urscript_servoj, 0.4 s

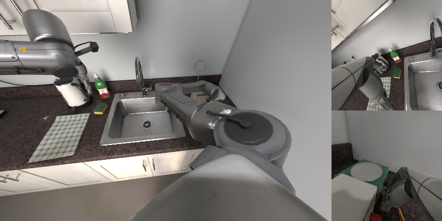R joints 69 20 121 83 -75 -31 37, 388 -787 35, 29 -25 -92, -56 -83 5, 0, tips 18 39 122, 19 62 124, 7 48 67, -11 47 60. L joints 111 37 -90 106 73 -75 97, 655 -55 354, 0 0 -100, -100 0 0, 104, tips 9 10 133, 25 -112 135, 6 -113 135, -11 -113 131. Torso joints 839. Base. Camera 119 -54 628, 53 -44 -73, -64 -77 0
servoj([1.2020, 0.3427, 2.1131, 1.4450, -1.3045, -0.5466, 0.6466]) # right
rq_move(255) # right
set_thumb([0.018, 0.039, 0.122]) # right
set_index([0.019, 0.062, 0.124]) # right
set_middle([0.007, 0.048, 0.067]) # right
set_ring([-0.011, 0.047, 0.060]) # right
servoj([1.9338, 0.6474, -1.5768, 1.8469, 1.2782, -1.3066, 1.6871]) # left
rq_move(0) # left
set_thumb([0.009, 0.010, 0.133]) # left
set_index([0.025, -0.112, 0.135]) # left
set_middle([0.006, -0.113, 0.135]) # left
set_ring([-0.011, -0.113, 0.131]) # left
set_torso([0.839])
set_base([0.000, 0.000, 0.0000])

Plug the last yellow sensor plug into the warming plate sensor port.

servoj([1.2017, 0.3428, 2.1133, 1.4441, -1.3061, -0.5467, 0.6481]) # right
rq_move(243) # right
set_thumb([0.017, 0.036, 0.122]) # right
set_index([0.018, 0.066, 0.124]) # right
set_middle([0.007, 0.049, 0.067]) # right
set_base([0.000, 0.000, -0.0001])
